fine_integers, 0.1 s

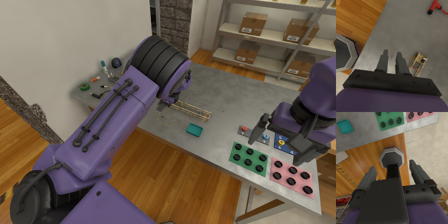R 421 -77 306, 0 1 -100, 0 -100 -1, 94. L 543 370 100, -12 43 -89, 92 38 6, 24. Camera 116 43 650, 56 37 -74, 55 -84 0
42073,-7658,30570,-31355,8,-37,9400,54347,36970,9958,-15131,-23038,-4278,2380

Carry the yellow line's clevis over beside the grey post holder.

42052,-10411,30601,-31408,19,0,9400,55557,36586,5374,-17444,-20489,-4982,2380
